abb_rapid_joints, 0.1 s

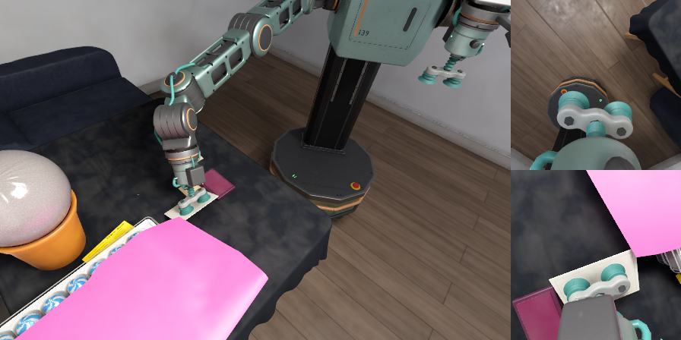R joints 85 27 11 15 -29 -50 -54, 779 -452 31, 46 27 -85, 73 -66 18, 0. L joints 142 -14 30 69 26 -70 8, 585 -4 303, 0 0 -100, 0 -100 0, 40. Torso joints 538. Camera 1123 -316 544, -69 -3 -73, -13 99 9
T_ROB_R: MoveAbsJ [85.5,26.8,11.4,15.1,-29.1,-50.0,-54.2], vmax, fine, tool0;
T_ROB_R: g_MoveTo 0.0;
T_ROB_L: MoveAbsJ [142.0,-13.8,30.5,69.2,25.8,-69.6,7.8], vmax, fine, tool0;
T_ROB_L: g_MoveTo 40.0;
Set_torso [538.3];

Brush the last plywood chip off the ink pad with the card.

T_ROB_R: MoveAbsJ [84.5,24.9,17.4,14.0,-22.3,-51.0,-59.8], vmax, fine, tool0;
T_ROB_L: MoveAbsJ [142.0,-13.8,30.5,69.3,25.8,-69.6,7.8], vmax, fine, tool0;
